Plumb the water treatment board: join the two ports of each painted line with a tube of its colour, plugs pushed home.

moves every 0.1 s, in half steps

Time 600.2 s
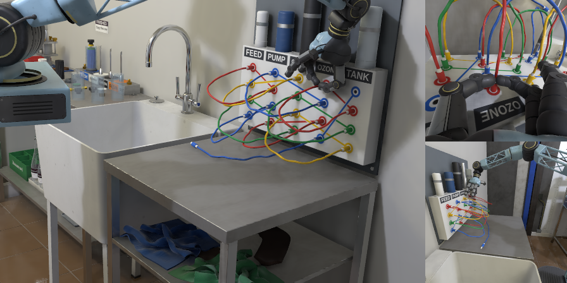C518 R586588653486592537435463567000t500487660i530594676m500509661r470594677e503495565

R498500499494504505500
hold
hold
hold
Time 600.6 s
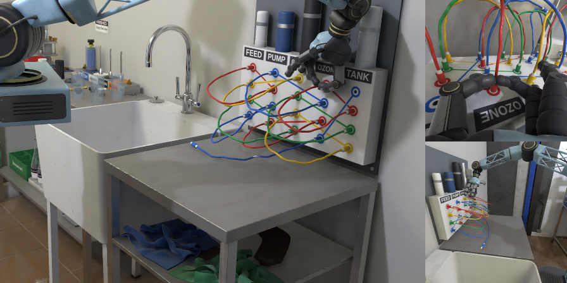C518 R586588653485592536437463568000t500487660i530594676m500509661r470594677e503496566

hold
Rt500518486i500507497m500473479r500506497
Rt500505494i500519490m500491491r500512494
Rt500494499i500522487m500506498r500524485
Rt500492499m500509499r500517489
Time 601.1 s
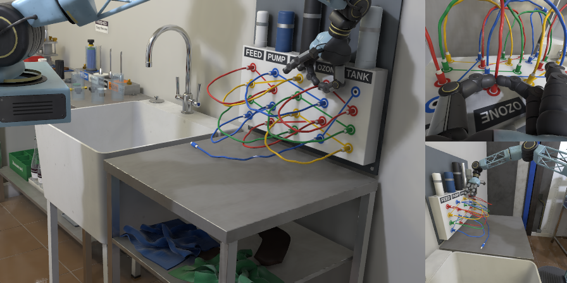C518 R586588653485592536437463568002t500486658i530610669m500510660r470606671e503496566

Rt500492499i500511491m500510500r500516489
Rt500496500i500510492m500506501r500510492
Rr500508494
Rm500499500
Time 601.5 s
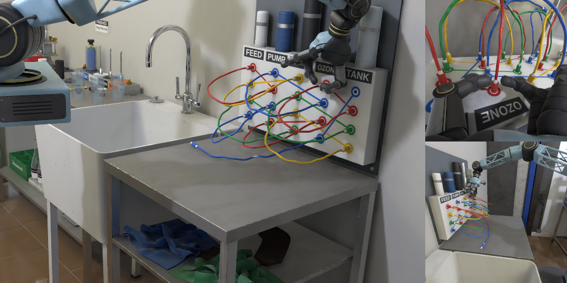C518 R586588652485592536437463568017t500479658i530624658m500519660r470622659e503496566

R497500497
R493500494
R488494490
R481486486499500502500e490482478
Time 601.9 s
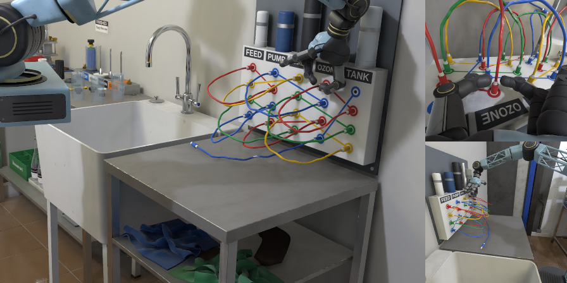C518 R585588651485592536437463568016t500479658i530625657m500518660r470625657e502494564

R473462477e482466468
R465436469e470446460
R447426455495500496500e454422451
R425436442489498495500e436406450
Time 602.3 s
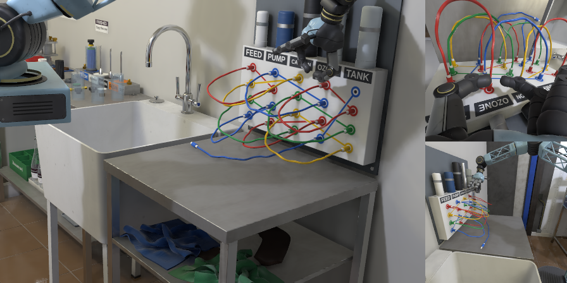C518 R577577644486593534437465569016t500479658i530625657m500518660r470625657e496482556

R411456434483496493500e425400459
R401480433479494492500
R393506445481486492500
R384528461485478495500
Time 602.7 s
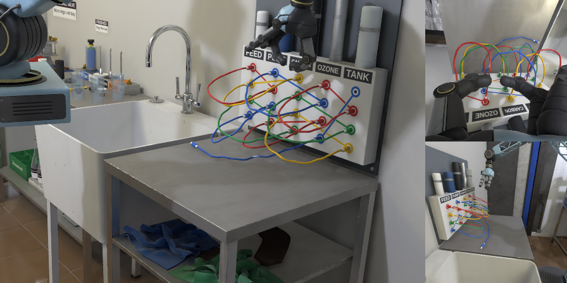C518 R555572631491597522431479569016t500479658i530625657m500518660r470625657e479461548

R385546487490470497500
R388558512494462498500
R396568534494458498500
R404574549496456499500
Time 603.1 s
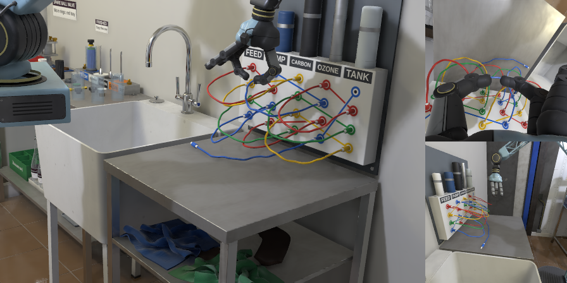C518 R531584632490599513414485549016t500479658i530625657m500518660r470625657e473455549

R413578560496454499500
R418578565496452499500
R423578571497452497500
R426576574497452495500
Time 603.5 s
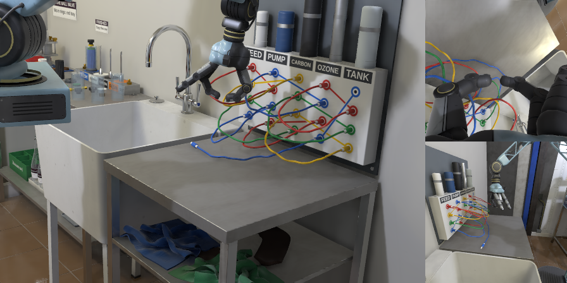C518 R513601646488599506402487516016t500479658i530625657m500518660r470625657e480461561

R427576576499452496500
R429578577499452496500
R434578581499452496500
R439576584499452496500
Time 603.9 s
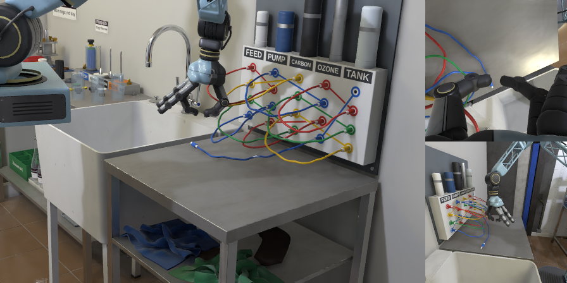C518 R498619663490599501403490479016t500479658i530625657m500518660r470625657e487472579

R459572590499458496500e527568591
R482564595501462496500
R512544587501474496500
R533522570501486498500
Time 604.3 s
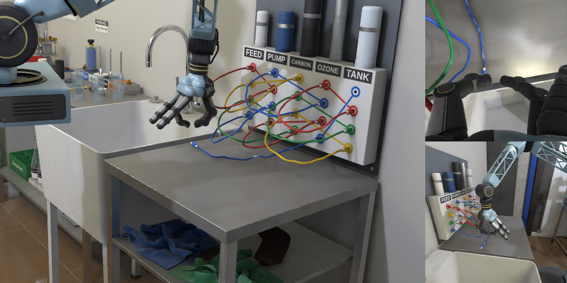C518 R494633683493600497412492453015t500479658i530625657m500518660r470625657e492487598

R531506543502494499500
R516502515t500501500
hold
hold
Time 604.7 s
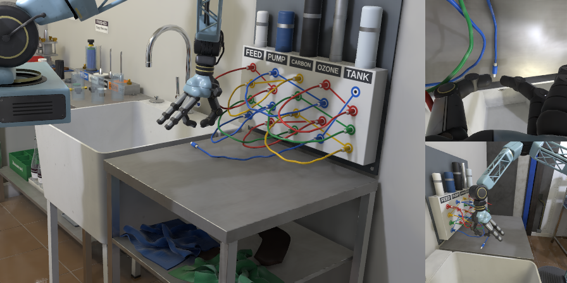C518 R498634688493600498414493450015t500480658i530625657m500518660r470625657e494491601

hold
hold
hold
R501498498
hold
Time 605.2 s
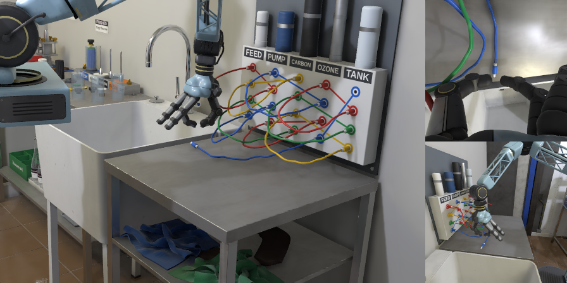C518 R498634688493600498413493450014t500480658i530625657m500518660r470625657e494491601

R500498500t500500499
hold
hold
R501520498502498501500t500499500
R499542496502496501500
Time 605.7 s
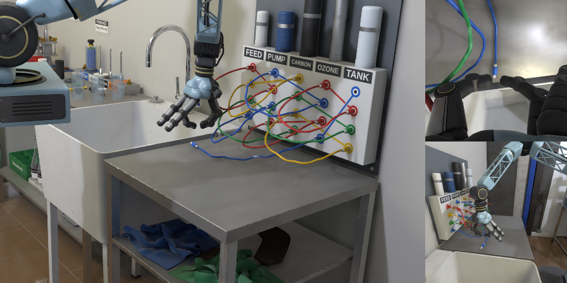C518 R498636688493600499414493450014t500480657i530625657m500518660r470625657e494492601

R499556496504496499500
R497558495504496499500
R499550496
R500542500
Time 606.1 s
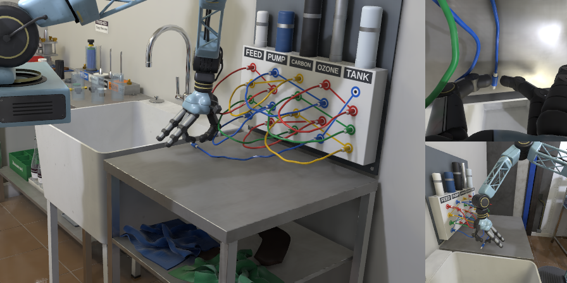C518 R498648687493600501415495448015t500480657i530625657m500518660r470625657e497498603

R500534500
R498526499
R498514499
hold
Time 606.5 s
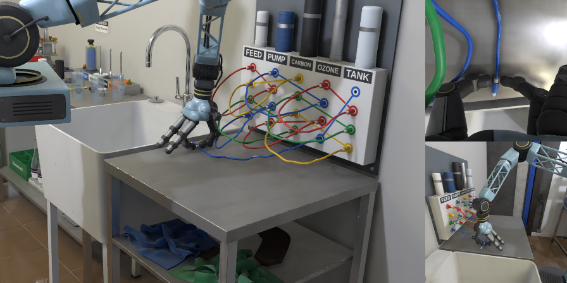C518 R498653687493600501415495448015t500480657i530625657m500518660r470625657e497502605

R499502498500498500500t500500501
hold
Rt500500502
Rt500501501m500499500
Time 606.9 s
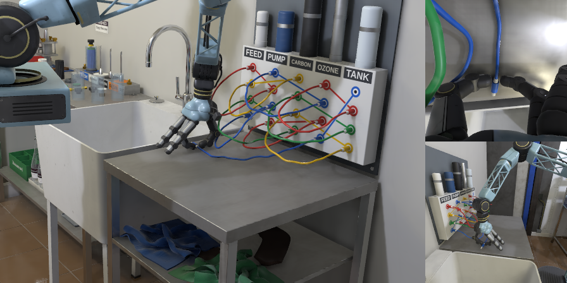C518 R497652687494600501415495447014t500480657i530625657m500518660r470625657e497502605

R500502500t500504501m500496501
R498502501
Rt500504500m500495500
Rt500499500m500499499
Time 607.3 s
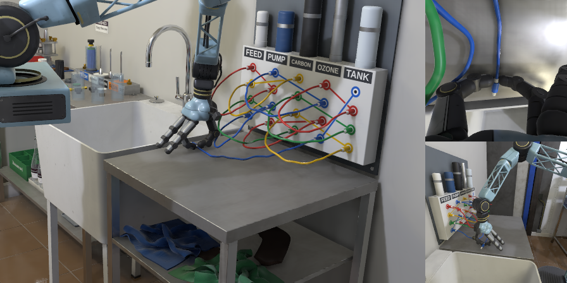C518 R497652687494600501415495447008t500483657i530625657m500515661r470625657e497502605

Rt500507496i500498502m500487492r500498502
Rt500514491i500495505m500475483r500495505
R501494498t500520487i500492507m500469477r500491507
R501484498t500516490i500492507m500475483r500492507
